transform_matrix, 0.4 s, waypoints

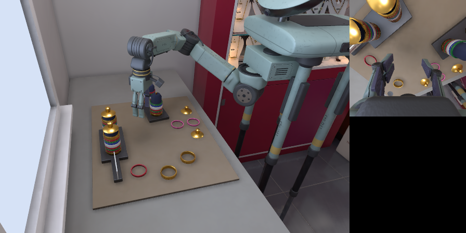R 706 31 160, 0 0 -100, -55 -83 1, 69. Base. Camera 811 860 691, -23 -79 -56, -97 25 4
matrix: 0.835 -0.550 -0.004 0.706 -0.551 -0.835 -0.004 0.031 -0.001 0.006 -1.000 0.160; gripper: 0.069
base: 0.000 0.000 0.000

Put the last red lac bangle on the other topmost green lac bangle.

matrix: 0.862 -0.507 0.000 0.743 -0.507 -0.862 0.002 0.173 -0.001 -0.002 -1.000 0.125
